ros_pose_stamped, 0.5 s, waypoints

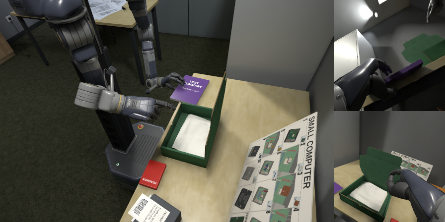R 379 -271 241, 22 44 -87, 96 8 28, 0, tips 33 78 94, 28 109 121, 6 40 64, -10 38 59, -22 37 54. L 315 141 6, 95 -22 -20, -20 2 -98, 44, tips 15 -17 124, 24 -76 125, 6 -76 125, -10 -40 66, -22 -39 60. Base. Camera 647 -709 786, -32 61 -73, 92 38 -9
right_pose: {position: {x: 0.3792, y: -0.2707, z: 0.2412}, orientation: {x: -0.632, y: -0.732, z: -0.247, w: 0.063}}
right_gripper: {position: 0.0000}
right_thumb: {thumb_x: 0.0330, thumb_y: 0.0782, thumb_z: 0.0942}
right_index: {index_x: 0.0285, index_y: 0.1094, index_z: 0.1210}
right_middle: {middle_x: 0.0056, middle_y: 0.0401, middle_z: 0.0636}
right_ring: {ring_x: -0.0100, ring_y: 0.0379, ring_z: 0.0589}
right_little: {little_x: -0.0220, little_y: 0.0372, little_z: 0.0545}
left_pose: {position: {x: 0.3150, y: 0.1411, z: 0.0063}, orientation: {x: -0.492, y: 0.600, z: -0.500, w: 0.385}}
left_gripper: {position: 0.0439}
left_thumb: {thumb_x: 0.0151, thumb_y: -0.0174, thumb_z: 0.1243}
left_index: {index_x: 0.0237, index_y: -0.0763, index_z: 0.1254}
left_middle: {middle_x: 0.0062, middle_y: -0.0764, middle_z: 0.1253}
left_ring: {ring_x: -0.0100, ring_y: -0.0401, ring_z: 0.0664}
left_little: {little_x: -0.0217, little_y: -0.0390, little_z: 0.0599}
base: {forward: 0.0000, left: 0.0000, turn_left: 0.000}

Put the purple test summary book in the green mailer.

right_pose: {position: {x: 0.3791, y: -0.2709, z: 0.2411}, orientation: {x: -0.632, y: -0.732, z: -0.247, w: 0.064}}
right_index: {index_x: 0.0281, index_y: 0.1096, index_z: 0.1213}
right_ring: {ring_x: -0.0097, ring_y: 0.0375, ring_z: 0.0595}
right_little: {little_x: -0.0213, little_y: 0.0373, little_z: 0.0545}
left_pose: {position: {x: 0.3275, y: 0.1405, z: 0.0049}, orientation: {x: -0.494, y: 0.599, z: -0.499, w: 0.386}}
left_gripper: {position: 0.0365}
left_thumb: {thumb_x: 0.0150, thumb_y: -0.0219, thumb_z: 0.1243}
left_index: {index_x: 0.0237, index_y: -0.0718, index_z: 0.1253}
left_middle: {middle_x: 0.0062, middle_y: -0.0719, middle_z: 0.1253}
left_ring: {ring_x: -0.0102, ring_y: -0.0398, ring_z: 0.0660}
left_little: {little_x: -0.0208, little_y: -0.0390, little_z: 0.0591}
base: {forward: 0.0000, left: -0.0001, turn_left: 0.000}
